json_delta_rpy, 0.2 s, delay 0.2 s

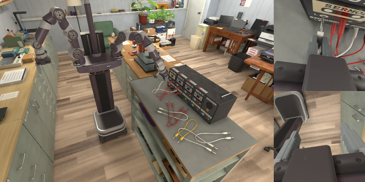R 150 -435 299, 0 0 -100, 0 -100 0, 94. L 419 561 116, -2 43 -90, 100 5 0, 12. Base. Camera 1385 -152 889, -73 30 -62, 39 92 0

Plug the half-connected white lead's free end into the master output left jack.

{"left": {"position": {"x": 0.2, "y": 0.4, "z": 0.3}, "grip": 0.00}}
